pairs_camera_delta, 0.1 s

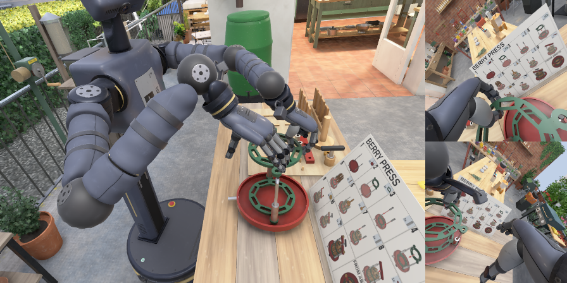R 94 35 542, 10 80 59, 96 9 -28, 96, tips 15 -12 123, 21 106 124, 4 106 125, -13 107 122, -28 104 102. L 257 22 729, 3 80 60, -99 -5 11, 17, tips 13 -30 124, 22 -62 126, 6 -62 125, -10 -43 56, -22 -42 51. Base. Camera 745, -10 -80 -59

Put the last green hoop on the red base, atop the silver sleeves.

R: position x=+0 y=+0 z=+0 | L: position x=+1 y=+3 z=+3 rotation rx=-1.4 ry=+0.8 rz=+0.9 grip=-15 thumb thumb_x=+4 thumb_y=-36 thumb_z=-17 index index_x=-2 index_y=+18 index_z=-7 middle middle_x=+0 middle_y=+15 middle_z=-6 ring ring_x=+0 ring_y=+1 ring_z=+1 little little_x=+0 little_y=+0 little_z=+0 | base forward=+0 left=+0 turn_left=+0.0
